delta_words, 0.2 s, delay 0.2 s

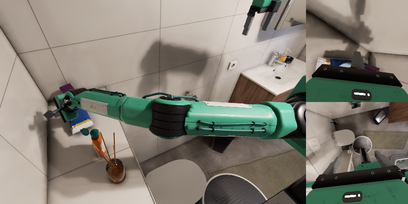R 438 243 711, 0 100 0, 90 0 43, 110. L -439 530 490, -74 64 20, -42 -67 60, 0. Camera 634, -1 68 73, 100 1 0

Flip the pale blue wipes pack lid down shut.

R left 1 tipaway 0 L right 8 down 1 away 15 tipaway 0
